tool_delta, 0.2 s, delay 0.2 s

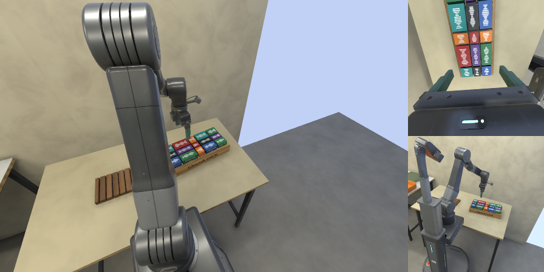R -105 534 595, 0 100 0, 51 0 -86, 110. Base. Camera 769, 0 70 72, 100 0 0

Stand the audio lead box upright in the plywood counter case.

R500500464500500500500 B500500500
